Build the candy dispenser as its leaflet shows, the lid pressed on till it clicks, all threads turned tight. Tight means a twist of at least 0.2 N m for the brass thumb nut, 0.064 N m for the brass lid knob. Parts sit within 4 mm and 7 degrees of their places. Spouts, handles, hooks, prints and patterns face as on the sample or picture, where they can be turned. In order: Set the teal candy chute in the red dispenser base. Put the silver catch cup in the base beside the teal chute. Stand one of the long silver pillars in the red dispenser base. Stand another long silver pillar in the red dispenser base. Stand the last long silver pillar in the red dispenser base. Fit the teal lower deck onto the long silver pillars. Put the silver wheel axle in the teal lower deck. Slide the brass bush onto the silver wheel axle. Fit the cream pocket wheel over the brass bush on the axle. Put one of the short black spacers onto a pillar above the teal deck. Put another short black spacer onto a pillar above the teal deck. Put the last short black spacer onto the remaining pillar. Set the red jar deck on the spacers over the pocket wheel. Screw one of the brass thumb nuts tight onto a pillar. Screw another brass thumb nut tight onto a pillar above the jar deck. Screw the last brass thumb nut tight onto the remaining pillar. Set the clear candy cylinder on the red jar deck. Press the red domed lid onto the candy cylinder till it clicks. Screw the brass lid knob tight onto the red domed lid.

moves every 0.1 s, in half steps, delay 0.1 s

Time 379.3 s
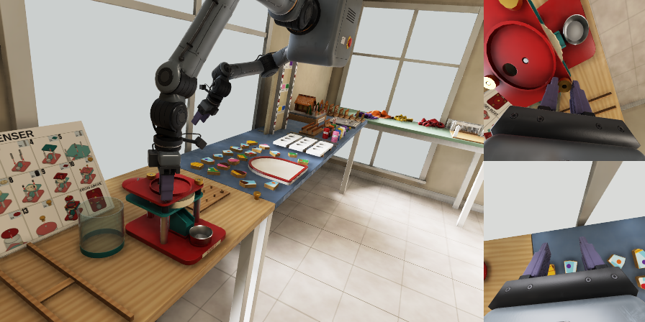C520 R458589608454584530549496587057e535517650 L461596428499600500528500404026e494459445

L499500498500608500500
L499500498500610500500
L499500498500610500500
L499500498500610500500
L499500498500610500500
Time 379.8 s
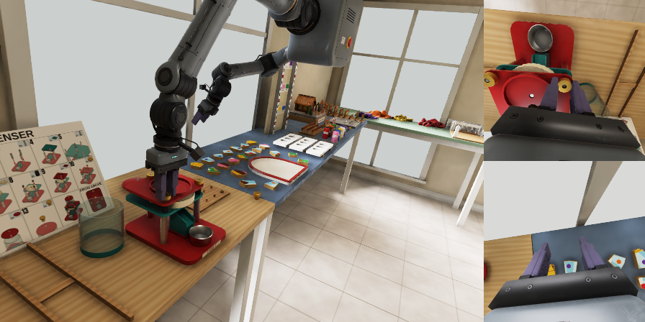C520 R458589608454584530549496587057e535517650 L461596428500600501432500426026e492459446

L499500498500610500500
L499500498500610500500
L499500498500610500500
L499500498500610500500
L499500498500610500500
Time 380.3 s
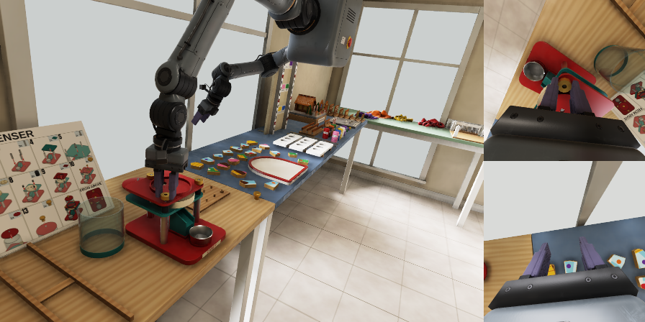C520 R458589608454584530549496587057e535517650 L461596428500600501402500522026e491458447

L499500498500610500500
L499500498498610501500
L499500498498612501500
L499500498500612500500
L499500498499610498500
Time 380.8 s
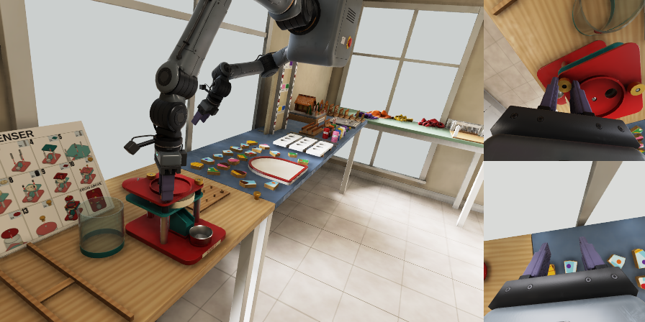C520 R458589608454584530549496587057e535517650 L461596428500600500470500595026e489458449

L499500498497610500500
L497500500500610500500e483496513
L497500500500610500500
L497500500498610501500
L497500500500610500500
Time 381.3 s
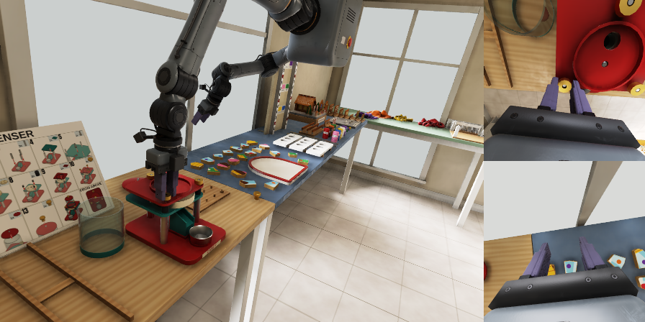C520 R458589608454584530549496587057e535517650 L461596428500600499567500574026e485457451

L497500500500610500500
L497500500500608500510
L497500500500592500500
L497500500500570500500
L497500500500540500500
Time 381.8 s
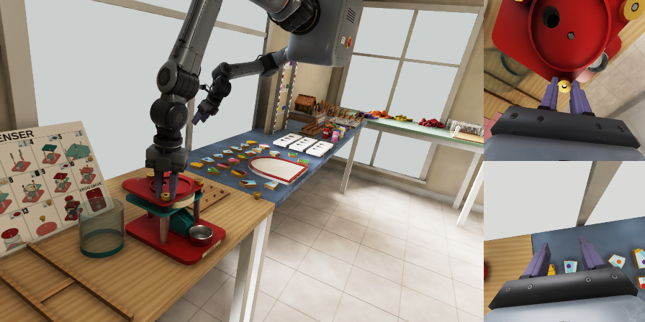C520 R458589608454584530549496587057e535517650 L461596428500600500599500489026e481457454

hold
hold
hold
hold
L503500500500472500500
L500500500500442500500
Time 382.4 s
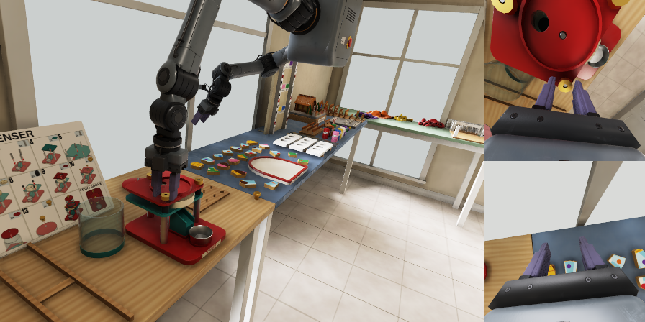C520 R458589608454584530549496587057e535517650 L461596428500600500598500480036e481457455

L500500500500416500500
L502500499500398500500
L500500500498390501500
L500500500498390501500
L500500500500390500500
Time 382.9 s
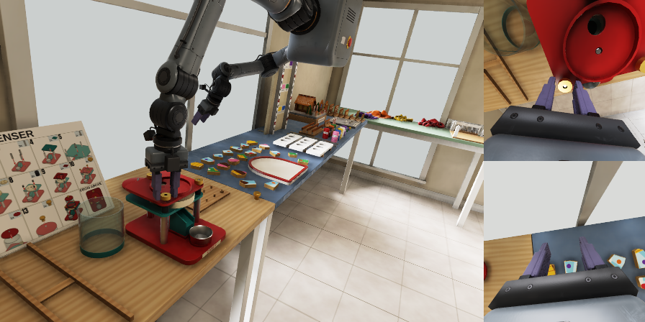C520 R458589608454584530549496587057e535517650 L461596428500600499577501563036e484457452

L500500500501390502500
L500500500501390502500
L501500502500390500500
L500500500500390500500
L500500500500390500500
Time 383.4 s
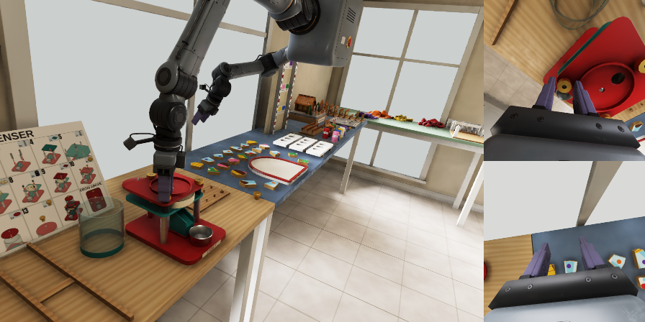C520 R458589608454584530549496587057e535517650 L461596428500600500484500599036e488458449

L502500499500390500500
L500500500500390500500
L500500500500390500500
L500500500500388500500
L500500500500388500500
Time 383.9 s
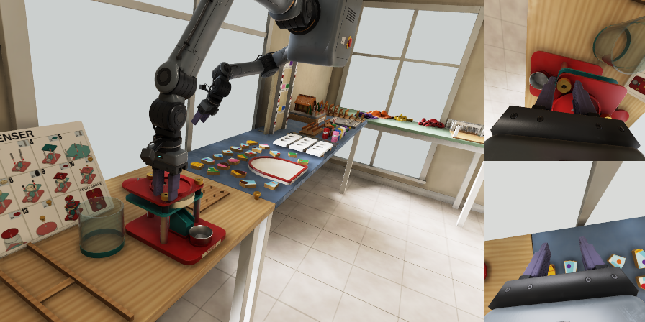C520 R458589608454584530549496587057e535517650 L461596428500600500406500535036e490458448

L500500500500390500500
L500500500500390500500
L500500500500390500500
L500500500500390500500
L500500500500390500500
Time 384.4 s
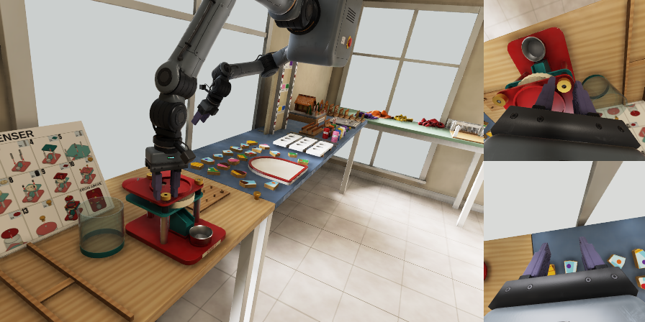C520 R458589608454584530549496587057e535517650 L461596428500600500423500436036e492459447

L500500500500390500500
L500500500500388500500
L500500500500388500500
L499500498500394500476
L499500498500408500500
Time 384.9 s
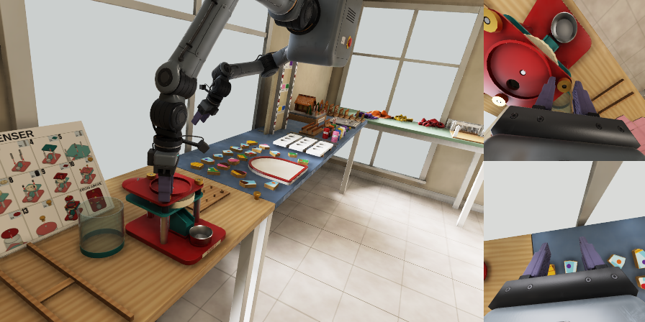C520 R458589608454584530549496587057e535517650 L461596428500600500517500401036e493459446

L500500500498430501500
L500500500498460501500
hold
hold
hold
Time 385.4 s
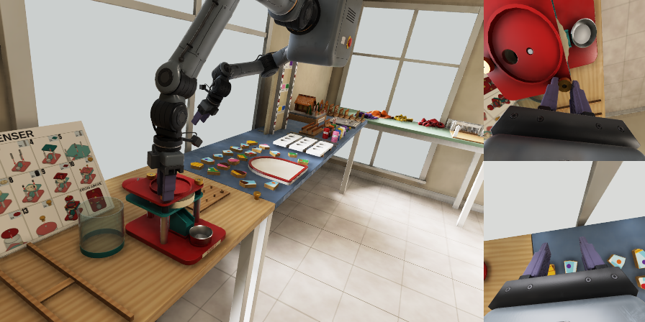C520 R458589608454584530549496587057e535517650 L461597428499600499557500418025e494459445

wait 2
L500500500500528500500
L500500500500558500500
L500500500502584499500
L500500500502602499500
L500500500500610500500
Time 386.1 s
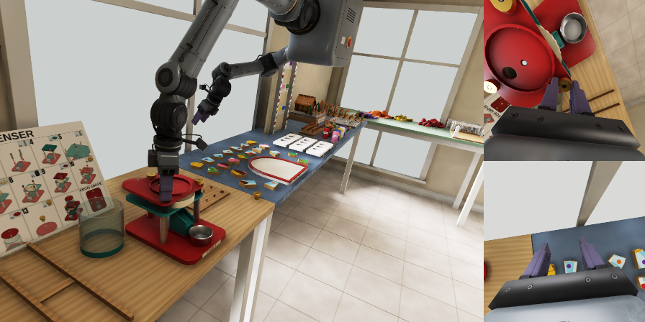C520 R458589608454584530549496587057e535517650 L461597428499600500521500402025e493459446

L500500500498610501500
L502500499500610500500
L502500499500610500500
L500500497498610501500
L500500497500610500500
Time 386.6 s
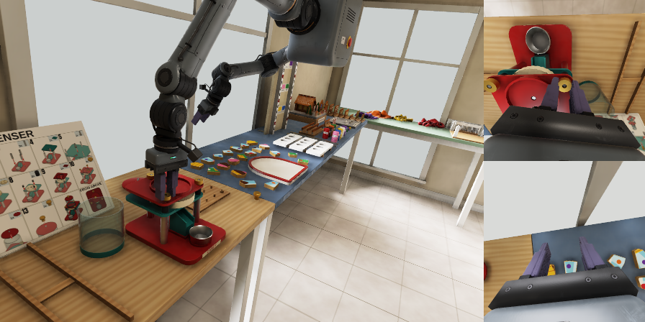C520 R458589608454584530549496587057e535517650 L461597428500600501426500433024e492459446

L500500497500610500500
L500500497498610501500
L499500496498610501500
L498500497498612501500
L498500497498612501500
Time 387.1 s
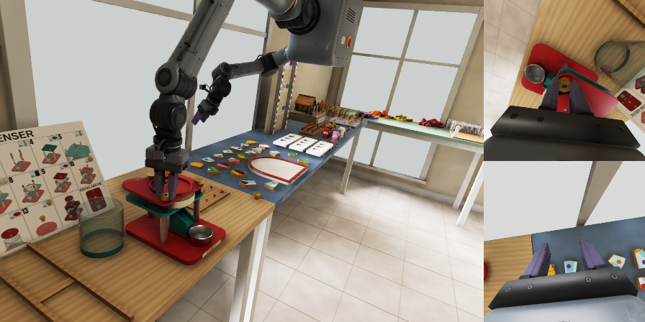C520 R458589608454584530549496587057e535517650 L461597428500600501405500531024e490458448

L498500497498610501500
L498500497498610501500
L498500497498610501500
L496500498498610501500
L496500498498610501500
